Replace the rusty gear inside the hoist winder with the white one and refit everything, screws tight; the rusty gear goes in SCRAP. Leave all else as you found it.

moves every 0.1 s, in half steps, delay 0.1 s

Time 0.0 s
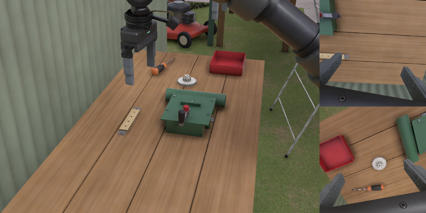C530 R557608609500600500458500409110e620531607 L489610484500600501458501409110e529534435

hold
R500496500 L500496500
R500484500e500484500 L500484500e500484500
R500468500e500468500 L500468500e500468500
R502454499e500456500 L502454499e500456500
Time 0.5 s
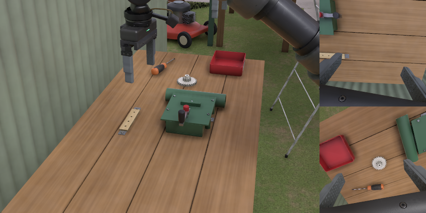C530 R557605609500600500458500409110e620530607 L489608485500600501458501409110e529533435

R502446499e500452497 L502446499e504452502
R502448499e500452497 L502448499e504452502
R500456500e500456500 L500456500e500456500
R500458500e500458500 L500458500e499458498
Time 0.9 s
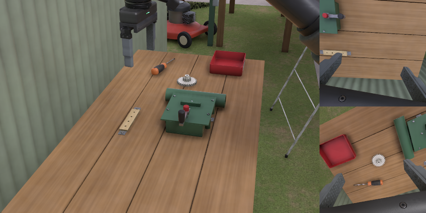C530 R557595609500600500458500409110e620520606 L489597484500600501458501409110e530523436

R498458501e500458500 L500458500e500458500
R500458500e500458500 L500458500e500458500
R502458499e500458500 L500458500e500458500
R502460499e501458502 L500460500e500458500
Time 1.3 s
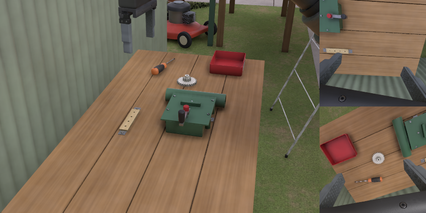C530 R557586609500600500458500409110e620511606 L489588484500600501458501409110e530514436

R500468500e499464506 L500468500e496464498
R500484500e499478506 L500482500e495478496
L500496500
hold
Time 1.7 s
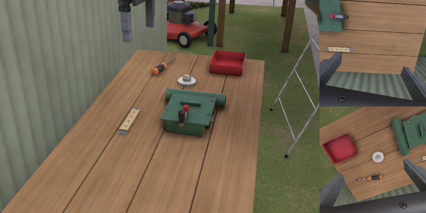C530 R557580609500600500458500409110e620504607 L489582484500600501458501409110e529507435

hold
hold
R502506506500482500460 L512518513500514500460
R502514513500462500460 L523540530500528500500
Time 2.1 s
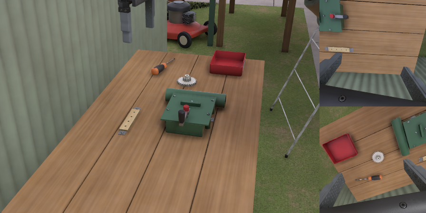C530 R557581609500600500459500409110e620504607 L489583485500600501458501409110e529507435

R502524519500446500460 L533562547500542500500
R503530520500438500500 L539574558500550500500
R504532522500432500460 L546580563500554500500e487528540
R505530524500430500472e502516516 L546580563500554500500
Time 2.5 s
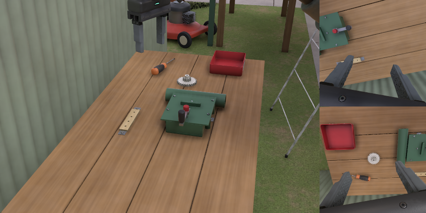C530 R557586613500600500499500400074e620506609 L496597495500600500431500428070e526512439

R505530524500428500500e501526524 L546580561500556500500
R505532524500428500500e501528524 L546580561500556500500
R503532523500428500500e502520516 L544580562500556500500
R503534523500428500500e502524519 L544582562502554499500
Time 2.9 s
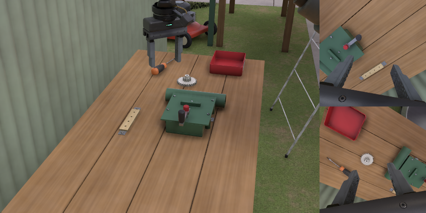C530 R558593618500600500549500413053e620510613 L506614508500600499408500461070e524519451

R504532522500428500500e502524519 L544580562503554500500
R504532522500428500500e503528520 L546580561501554502500
R504530522501428502500e502524516 L546578561500554500500e509558568
R504532522501428502500e502524516 L544574557500552500500e506564561
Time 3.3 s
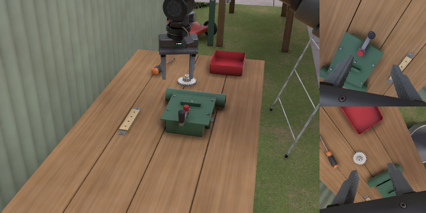C530 R559600622500600500587500450053e620515617 L516632521500600500400500501070e525528466

R504532522500426500500e501524514 L533562547500544500500e509550551
R504532522500426500500e500528517 L524546535501532502500
R504530522500428500500e499526516 L513524518503516500500
R504530522500428500500e499528516
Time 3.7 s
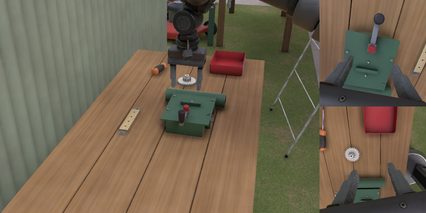C530 R560607627500600500600500501053e620521620 L522644531500600500404500529070e527539477

R504530522500428500500e501528514 L502500499500500500500
R504532522500428500500e501524512
R504532522501428502500e502524513
R504532522501428502500e501522512
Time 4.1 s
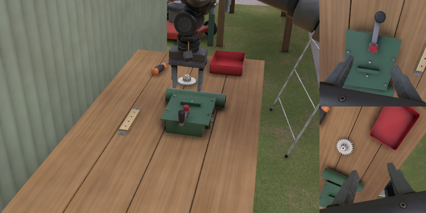C530 R561613632500600500586500552053e620526623 L523644531500600500405500530070e528540478

R504532522500428500500e500528513
R504532522500428500500e498528511
R504532522500426500500e498530511 L499500498
R505532524500426500500e499526508
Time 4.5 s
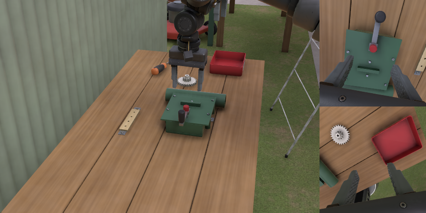C530 R561620636500600500554500584053e620532625 L523644531500600500405500530070e528540478

R505532524500428500500e500528510
R504532522501428502500e497528510
R504532522501426502500e499526508
R504532522500426500500e496524505
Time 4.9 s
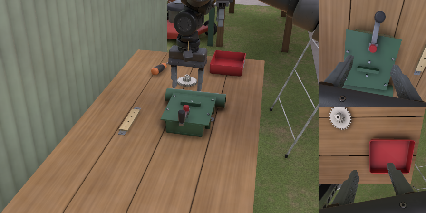C530 R562627642500600500497500600053e619538627 L522644531500600500405500530070e528540478

R503532523500428500500e498528507
R503532523500428500500e498530507
R504530522500430500500e499526506
R505528519500434500500e499526506
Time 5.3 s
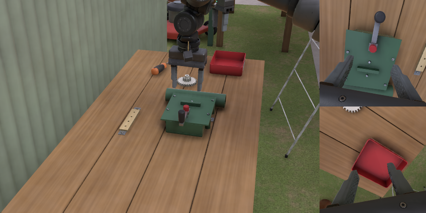C530 R563634646500600500452500588053e618544629 L522644531500600500405500530070e528540478

R502524516500446500500e498524504
R502518513500458500500
R500510507501476502500
R501502502501490502500
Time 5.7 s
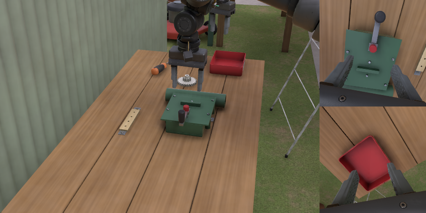C530 R564639650500600500420500560053e618548629 L522644531500600500405500530070e528540478

R502500499500498500500
hold
hold
L499520496502498499472
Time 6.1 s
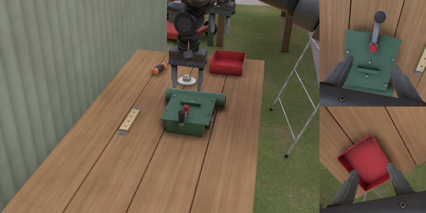C530 R564639650500600500419500558053e618548630 L523644531500600500405500530070e528540478

L499540488506496498500e477540483
L498558484508496497500e468556471
L496564485508496497500e472556473
L500556493504496499500e486550491
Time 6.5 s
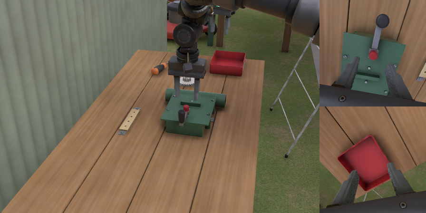C530 R564639650500600500419500558053e618548630 L522651529501600503404500528049e524547475

L500542500e494532499
L502534503
L501530502
L500520500
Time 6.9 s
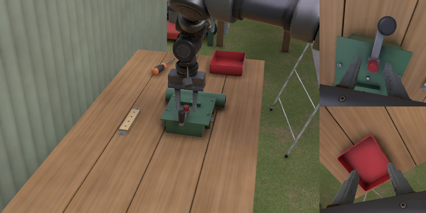C530 R564639650500600500419500558053e618548630 L522661528501600505403500526042e522555474

L499510498
hold
hold
L503498500500500500460
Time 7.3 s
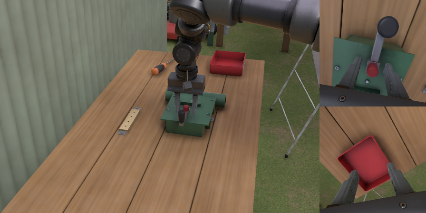C530 R564639650500600500419500558053e618548630 L522664528501600505403500526042e522557475

L501500502502500499460
L500500500502500499463
L499500498500500500500
hold
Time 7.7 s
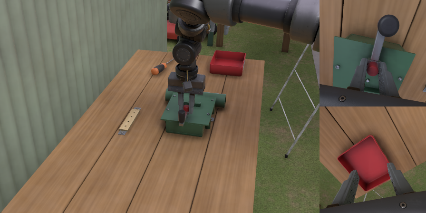C530 R564639650500600500419500558053e618548630 L522664528502600506403500526021e522557474

hold
hold
hold
L500486500496500501500
L501474502492500503500
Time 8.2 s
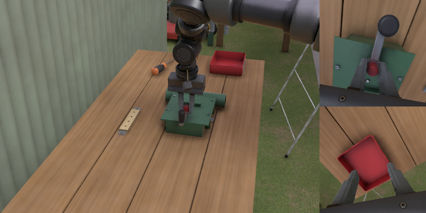C530 R564639650500600500419500558053e618548630 L522664528502600505403500526021e522557475

L501466502492500503500
L503472500494500502500
L501476502
L500482500
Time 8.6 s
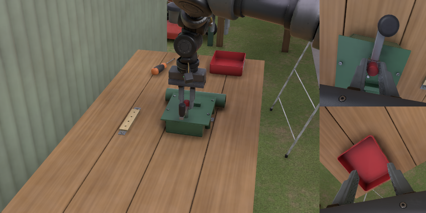C530 R564639650500600500419500558053e618548630 L522659529500600500403500526021e524553477

L500482500
L502476499
L503482498
L502488499
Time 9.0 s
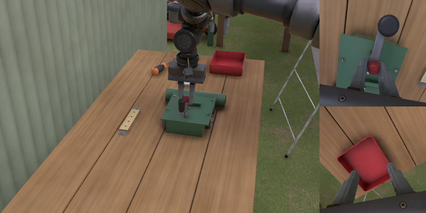C530 R563639650500600500419500558053e618548630 L522656529500600500403500526021e524551477

L500494500
hold
hold
hold
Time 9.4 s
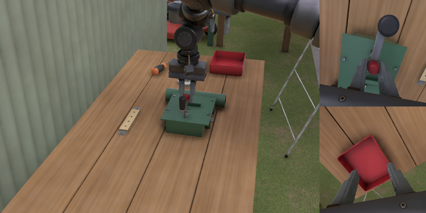C530 R564639650500600500419500558053e618548630 L522654529500600500403500526021e524550477

hold
hold
L489502478
L479506456e482492466
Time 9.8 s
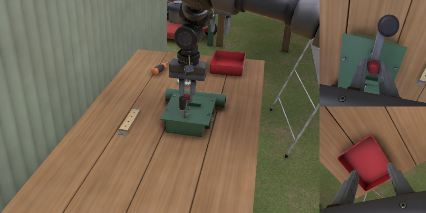C530 R564639650500600500419500558053e618548630 L523654529500600500403500526021e524550477

L471510439e473500451
L468514431e466516438
L467524430
L469536433
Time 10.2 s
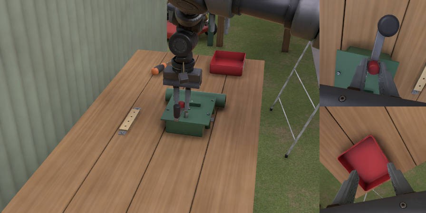C530 R564639650500600500419500558053e618548630 L517656518500600500403500526021e519551467

L479558453
L490574477
L497576492e494572499
L499568498e498570501
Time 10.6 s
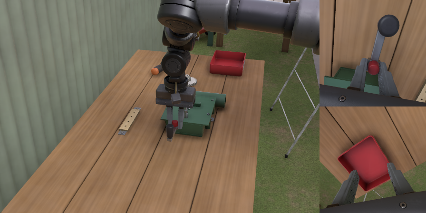C530 R564639650500600500419500558053e618548630 L512667507500600500403500526021e515559459

L500548500e502544503
L501530502
L500518500
L502518499
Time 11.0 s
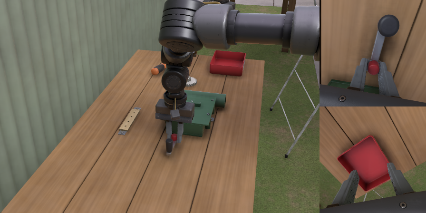C530 R564639650500600500419500558053e618548630 L512678507500600500403500526021e515569460

L500512500
L500508500500500500513
hold
hold
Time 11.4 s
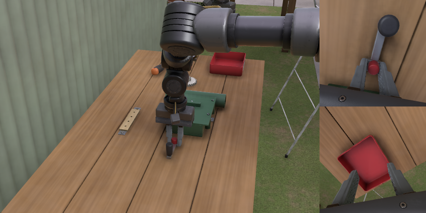C530 R564639650500600500419500558053e618548630 L512681507500600500403500526021e515572460

hold
hold
hold
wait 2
L499488496
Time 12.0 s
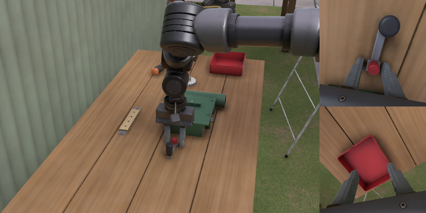C530 R564639650500600500419500558053e618548630 L512682507500600500403500526034e515572460

L497478492500500500466
L497482492
hold
L500498500
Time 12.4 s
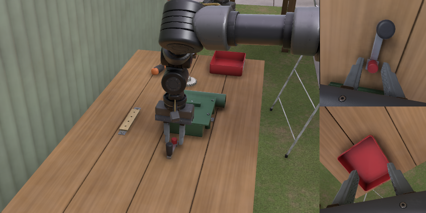C530 R564639650500600500419500558053e618548630 L512679506500600500403500526034e514570459

hold
hold
hold
hold
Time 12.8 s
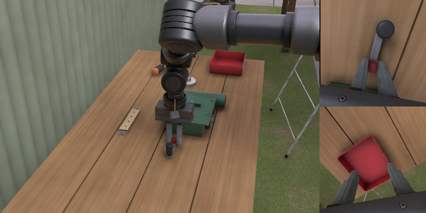C530 R564639650500600500419500558053e618548630 L512678506500600500403500526018e514570459

L500482500
L504464499
L526454495
Re500498500 L553456490e497462490
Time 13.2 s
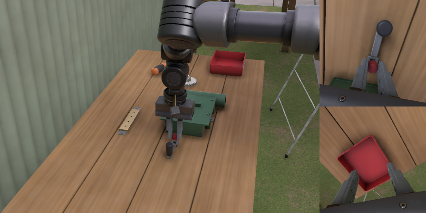C530 R564639650500600500419500558053e618548630 L512675506500600500403500526018e514567458

Re500498500 L576470488e499474496
Re500498500 L592486485e501490504
Re500498500 L601502484e504506512
L595514486e506514521
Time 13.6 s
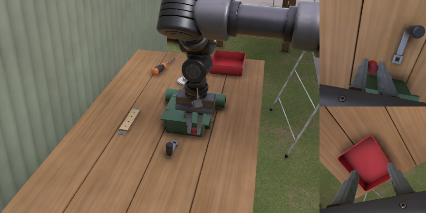C530 R564639650500600500419500558053e618548629 L529668503499600500403499526018e514562457

L572534488
L544548492
L520544497
L504532499
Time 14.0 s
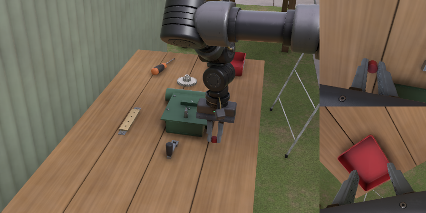C530 R564639650500600500419500558053e618548629 L543676501500600500403500526018e515568461

L500522500
L500518500
L502512499
L500506500500500500524
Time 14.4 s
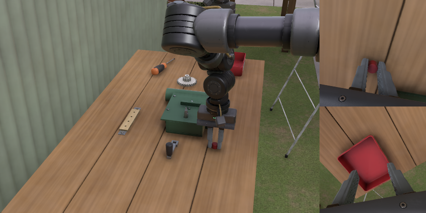C530 R564639650500600500419500558053e618548629 L543681501500600500403500526018e516573462

hold
hold
hold
hold
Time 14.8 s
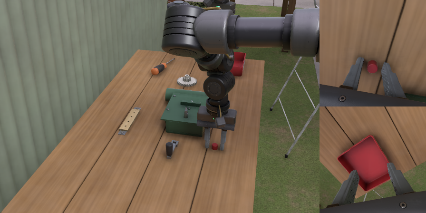C530 R564639650500600500419500558053e618548629 L543681501500600500403500526041e516573462

hold
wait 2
L500476500
L499448498500502500500
L492422493500510500500
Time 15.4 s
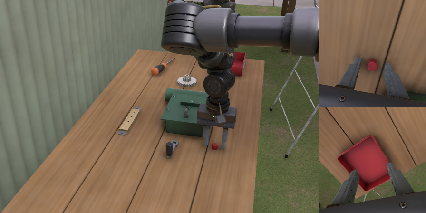C530 R564639650500600500419500558053e618548629 L543678502500600500403500526042e516572462

L485412484500522500512e491418474
L468408471500542500500e490410457
L457414463500558500500e491414442
L450422457499566498500e494424436
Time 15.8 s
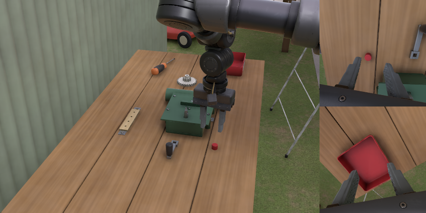C530 R564639650500600500419500558053e618548629 L538659497500600500412500547050e514556456

L448426454499568498500e498428431
L448428454500570500500
L449430456500570500500
L447430457498570501500
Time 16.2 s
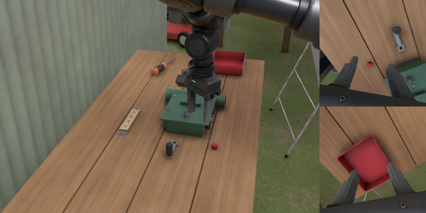C530 R564639650500600500419500558053e618548629 L527643488500600501446500584054e513541441

L446430455498570501500
L447432457498570501500e519444443
L447432457499570498500e518458441
L447430457499570498500e515470441
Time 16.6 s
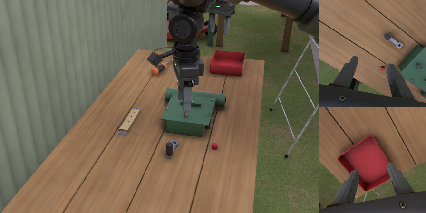C530 R564639650500600500419500558053e618548629 L516628479500600500494500600054e516529427

L450434457500566500500e517472447
L461446465498554501500
L473462475498538501500
L484480489500522500500
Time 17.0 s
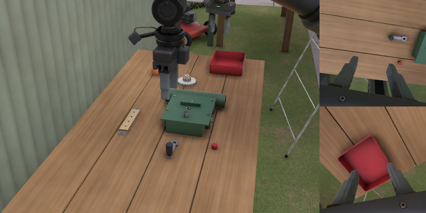C530 R564639650500600500419500558053e618548629 L507616471500600500536500593054e520522416

L495494496
hold
hold
L500500500 B501500501
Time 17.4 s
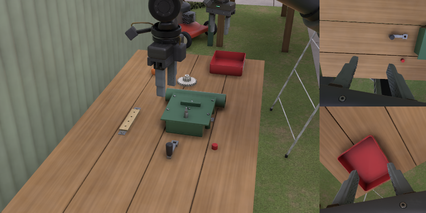C530 R564639650500600500419500558053e618548629 L505614470500600500542500591054e521521414

B508500505
B522500512
B537501521
R487506502 B548501528
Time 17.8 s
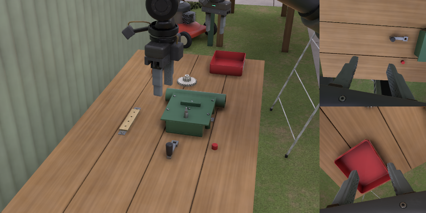C530 R556638650499600500417499556053e612548631 L502613469500600500540500592054e518521414

L486508500 B554501531
B554501530
B548501528
R508494498 B538501522
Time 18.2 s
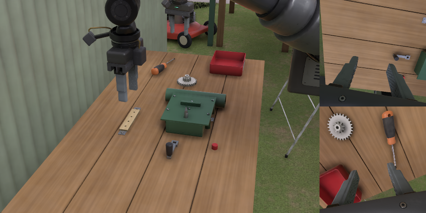C530 R517640650501600500413501549053e579548635 L480615465501600500532500595054e504521411

B524501514
R507496501 L507496501
hold
hold
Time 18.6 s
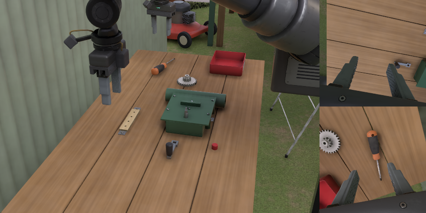C530 R503640649501600500411501545053e561548636 L472615462501600500528499596054e497521409

hold
hold
hold
hold
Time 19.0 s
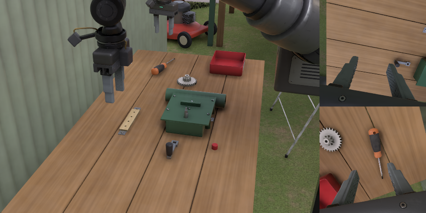C530 R505639649500600500411500546053e562548637 L474614462500600500528500596054e497521410

hold
hold
hold
R498522505498502501500
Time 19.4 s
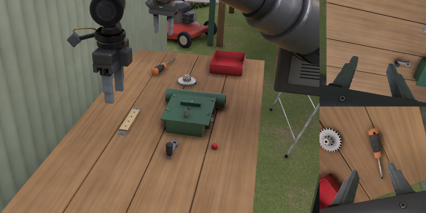C530 R505639649500600500411500546053e562548637 L474614462500600500528500596054e497521410

R496548514
R498574522496504502500e489560501
R498588526495504503500e488574500
R500596525495506503500
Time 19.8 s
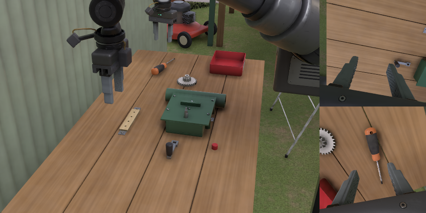C530 R505650652499600498412500548053e560555637 L473614462500600500528500596054e497521410

R499594519495504503500
R500576509
R499554503
R500528500501502502500
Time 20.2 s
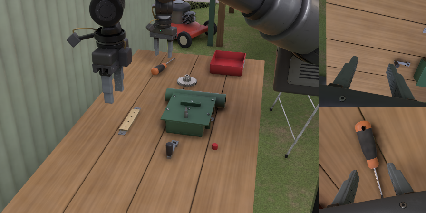C530 R505667656498600495413501550053e557569635 L474614462500600500528500596054e497521410

hold
hold
hold
R498512496500498500500
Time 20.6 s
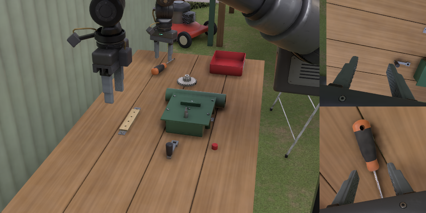C530 R505671656497600495414500550053e556572634 L474614462500600500528500596054e497521410

R499526494500496500500
R500534496
R500532500
R500532500
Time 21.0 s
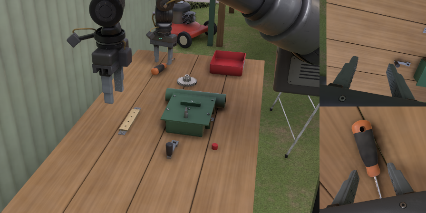C530 R505676655498600495413500549053e555575633 L474614462500600500528500596054e497521410

R502528499
R502518499
R500508500
hold
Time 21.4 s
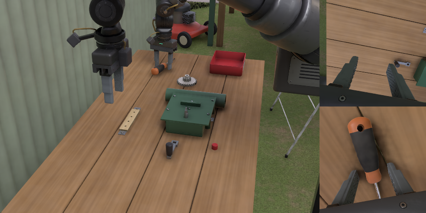C530 R505681655498600495413500549053e554579631 L474614462500600500528500596054e497521410

R500500500
R500500500500500500460
R500500500500500500460
R500500500500500500460
R500498500500500500462
